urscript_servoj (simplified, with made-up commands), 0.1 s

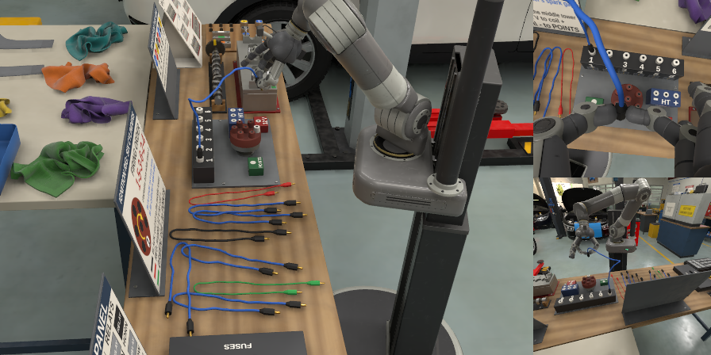R joints -51 42 -109 133 48 92 -48, 471 -163 269, 52 14 -84, 32 -95 4, 9, tips 0 -18 158, 30 94 177, 0 14 160, -30 94 176. Torso joints 811. Base. Camera 198 1501 1171, 11 -79 -60, -99 -17 3
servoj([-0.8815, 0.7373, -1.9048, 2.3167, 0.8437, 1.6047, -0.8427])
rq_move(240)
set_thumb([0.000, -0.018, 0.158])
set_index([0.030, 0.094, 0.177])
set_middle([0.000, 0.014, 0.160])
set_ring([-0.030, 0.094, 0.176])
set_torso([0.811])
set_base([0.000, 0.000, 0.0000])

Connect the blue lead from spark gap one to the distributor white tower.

servoj([-0.7414, 0.6299, -1.7470, 2.3820, 0.9845, 1.5433, -1.0358])
rq_move(255)
set_thumb([0.000, -0.003, 0.149])
set_middle([0.000, -0.011, 0.144])
set_ring([-0.030, 0.095, 0.176])
set_torso([0.812])
set_base([0.000, 0.000, -0.0005])
